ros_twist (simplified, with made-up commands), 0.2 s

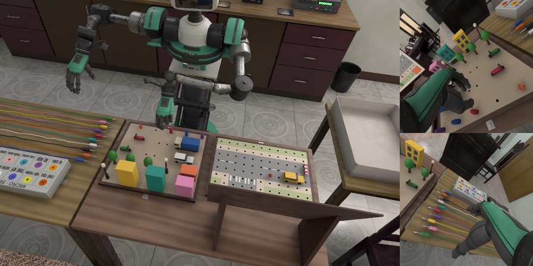R 460 -422 1024, 1 0 -100, 98 -17 1, 96, tips 15 -12 123, 21 106 124, 4 106 125, -13 107 122, -28 104 102. L 504 -42 907, 0 0 -100, -100 -3 0, 25, tips 15 -27 124, 24 -67 125, 6 -67 126, -10 -40 66, -22 -39 59. Base. Camera 1331 264 1790, -67 -10 -73, -21 98 5

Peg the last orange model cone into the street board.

right_twist: {linear: {x: 0.000, y: 0.000, z: 0.000}, angular: {x: 0.00, y: 0.00, z: 0.00}}
right_gripper: {position: 0.096}
right_thumb: {thumb_x: 0.000, thumb_y: 0.000, thumb_z: 0.000}
right_index: {index_x: 0.000, index_y: 0.000, index_z: 0.000}
right_middle: {middle_x: 0.000, middle_y: 0.000, middle_z: 0.000}
right_ring: {ring_x: 0.000, ring_y: 0.000, ring_z: 0.000}
right_little: {little_x: 0.000, little_y: 0.000, little_z: 0.000}
left_twist: {linear: {x: -0.049, y: -0.230, z: -0.019}, angular: {x: 0.00, y: 0.00, z: 0.00}}
left_gripper: {position: 0.025}
left_thumb: {thumb_x: 0.000, thumb_y: 0.000, thumb_z: 0.000}
left_index: {index_x: 0.000, index_y: 0.000, index_z: 0.000}
left_middle: {middle_x: 0.000, middle_y: 0.000, middle_z: 0.000}
left_ring: {ring_x: 0.000, ring_y: 0.000, ring_z: 0.000}
left_little: {little_x: 0.000, little_y: 0.000, little_z: 0.000}
cmd_vel: {linear: {x: 0.000, y: 0.000}, angular: {z: 0.00}}
